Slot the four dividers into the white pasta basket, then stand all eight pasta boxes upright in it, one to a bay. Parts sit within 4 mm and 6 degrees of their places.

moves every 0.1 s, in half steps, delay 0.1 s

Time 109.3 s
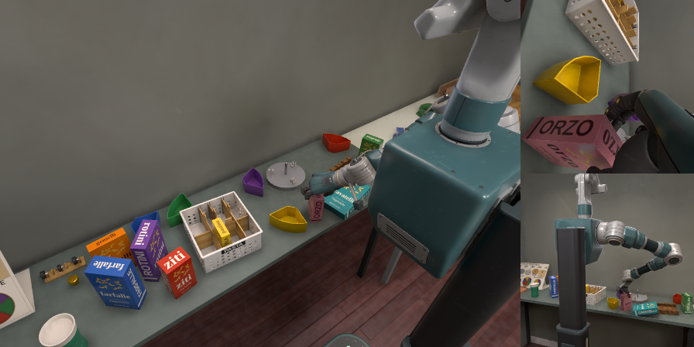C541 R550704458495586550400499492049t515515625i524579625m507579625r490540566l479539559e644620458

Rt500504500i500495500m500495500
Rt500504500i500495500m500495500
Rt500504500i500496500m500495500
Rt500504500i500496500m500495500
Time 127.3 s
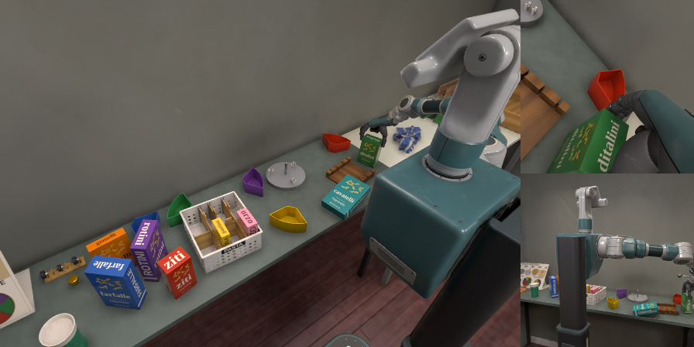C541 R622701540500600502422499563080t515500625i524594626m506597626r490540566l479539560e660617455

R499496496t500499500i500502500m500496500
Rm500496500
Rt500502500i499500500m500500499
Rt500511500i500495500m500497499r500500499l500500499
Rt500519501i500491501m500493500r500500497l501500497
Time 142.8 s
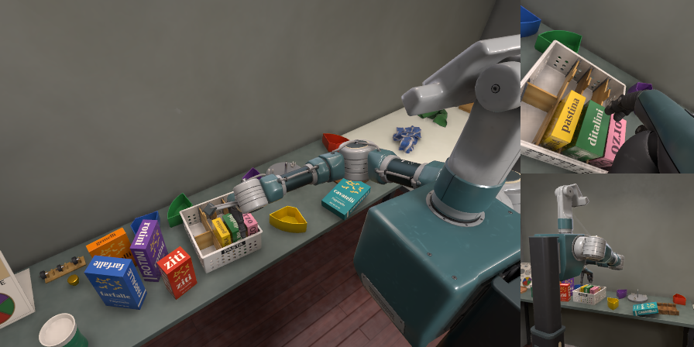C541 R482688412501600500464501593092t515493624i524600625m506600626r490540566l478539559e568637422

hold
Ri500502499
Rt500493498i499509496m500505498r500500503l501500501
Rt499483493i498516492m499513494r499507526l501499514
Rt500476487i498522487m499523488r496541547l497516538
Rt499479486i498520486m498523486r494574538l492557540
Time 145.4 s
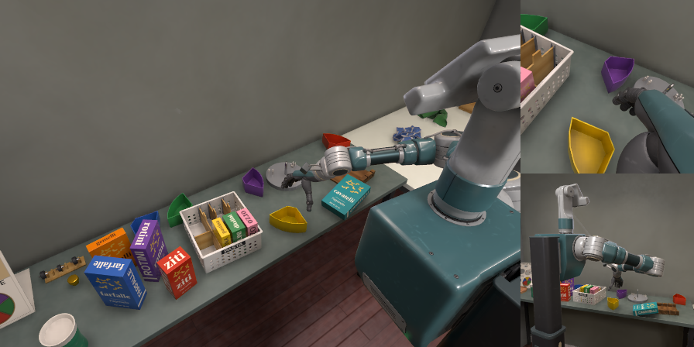C541 R532693444476594477447507585096t515475616i521618617m504619618r487619614l472615594e639635431

R585510553492492515500
R581510552492492513500
R576510550492492513500
R568508545494494513500
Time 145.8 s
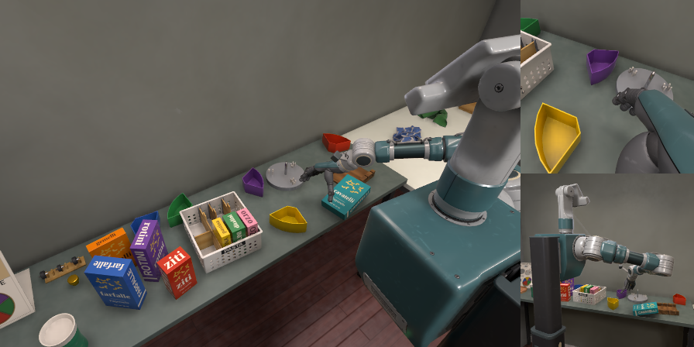C541 R550696456468590469441507581096t515476616i521618617m504619618r487619614l472615594e655630425

R565508540494494511500
R563508538494494511500
R565508540494494511500
R570508543494494513500
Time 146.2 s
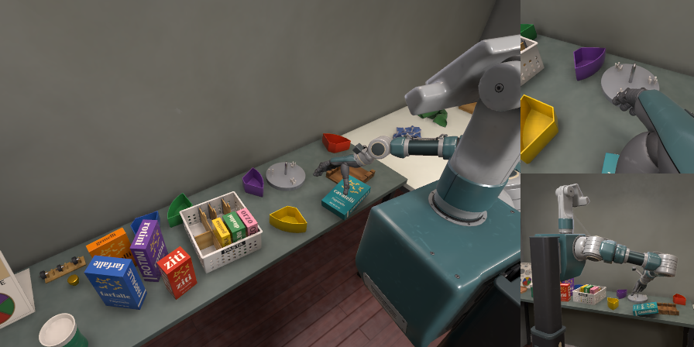C541 R564697466462585464437505578096t515476616i521618617m504619618r487619614l472615594e662629420

R574508545494494515500
R578510548494492515500e495526495
R576512548494492515500e483526504
R570516545494494513500e472530512
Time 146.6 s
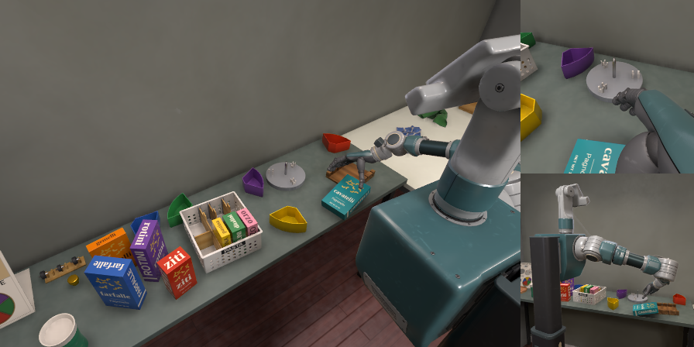C541 R580700477455579458434502575096t515476616i521618617m504619618r487619614l472615594e664634417

R561520537494496511500
R545518527497496510500
R528516514
R513512506500498502500
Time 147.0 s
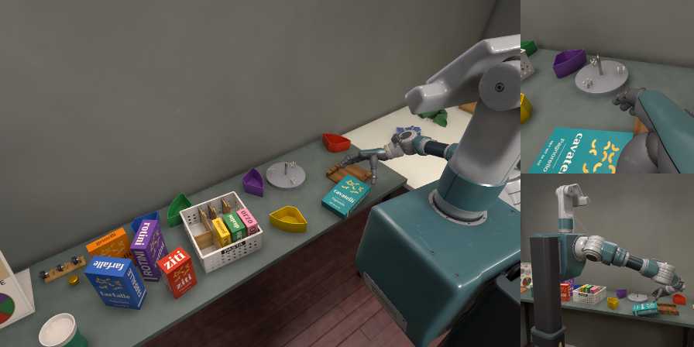C541 R593703486450573453431499572096t515476616i521618617m504619618r487619614l472615594e658640419

R506508501
hold
hold
hold
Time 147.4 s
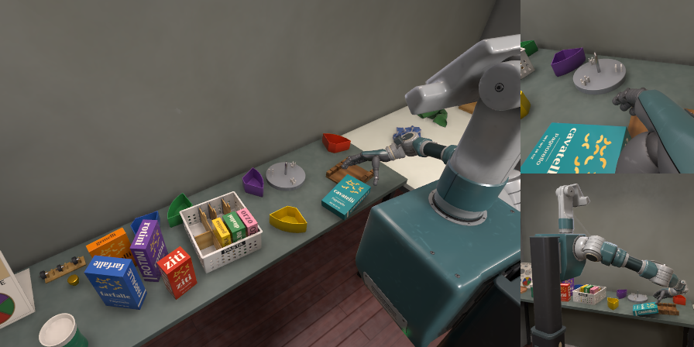C541 R595706487450572452430499572096t515476616i521618617m504619618r487619614l472615594e656642420

hold
hold
R497498495
R497496495
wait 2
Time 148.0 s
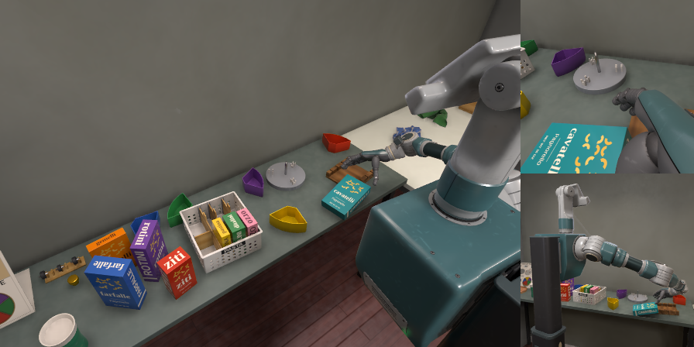C541 R595705487450572452430499572096t515476616i521618617m504619618r487619614l472615594e656642420

hold
R498504498
R500510498
R501520496
R499528496502502502500
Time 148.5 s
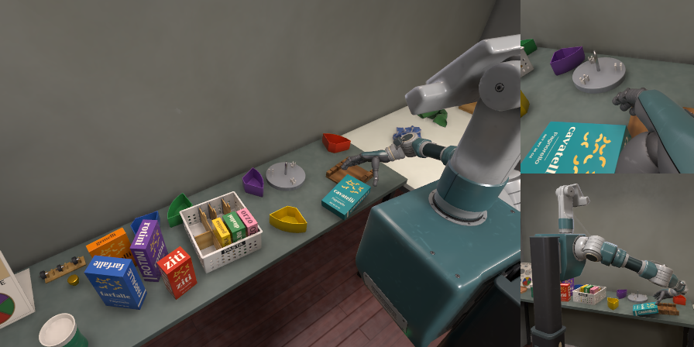C541 R595707487450572452430499572096t515476616i521618617m504619618r487619614l472615594e655642420

R499534496
R501536496
R499532496
R499526496
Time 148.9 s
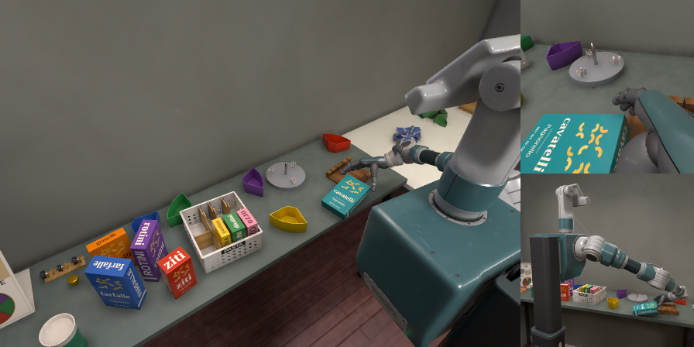C541 R595715487449572453431498572096t515476616i521618617m504619618r487619614l472615594e651647420

R500516498
R501510496
hold
R499500496
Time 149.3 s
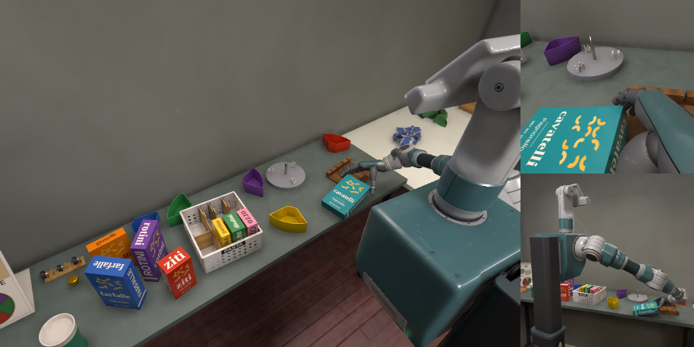C541 R595718487449572453431498572096t515476616i521618617m504619618r487619614l472615594e647649421

hold
hold
Rt500502501i500495503m500496502r500497502l500497502
Rt500505503i500492504m500494503r500495503l500495504
Rt500505503i500492504m500494503r500495503l500495504
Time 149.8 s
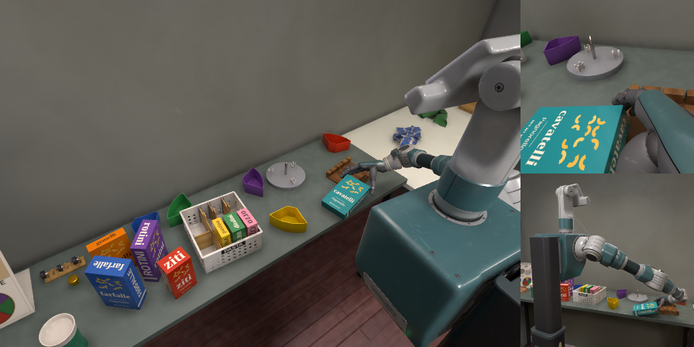C541 R595719487449572453431498572096t515477617i521615619m504617619r488617615l472612596e647649421

Rt500502501i500499500m500495503r500496503l500494504
Rt500498499m500496503r500496503l500492505
Rm500496503r500495503
Ri500501500m500495503r500494503l499496502
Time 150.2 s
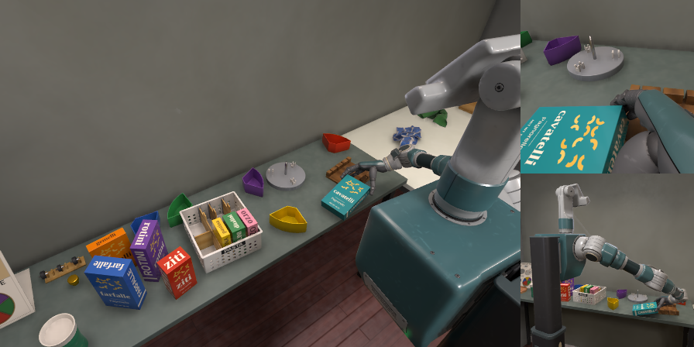C541 R595718487449572453431498572096t514478618i521613620m504610623r488611619l473601604e647649421

Ri500501499m500494501r500494502l500496502
Rm500494500r500495501l500495502
Rt500502500i500499500m500499500r500498500l499504498
Rt500511504i500495503m500499501l499508496
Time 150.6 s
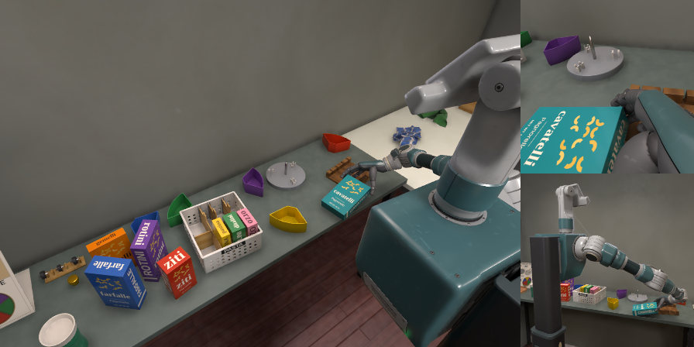C541 R595719487449572453431498572096t515476617i521613619m504604625r488604622l473594607e647649421

Rt500520506i500490504m500496501
R499496496t501524506i499488504m500493501
R497492495502500498500t500518504m500490501r500493501
R493484493505500497500t499517503i499488504m500487501r500492502l500501500
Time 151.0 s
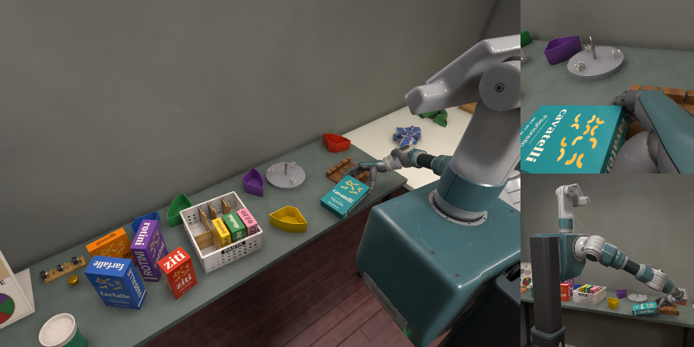C541 R595718487449572453431498572096t516488621i521609621m504606625r487606621l472601604e647649421

R490470486507500491500r500492502
R487458482512500488500i500488504m501487501r501492502
R479450477516500484500t498517503r501493501
R474448474517500482500
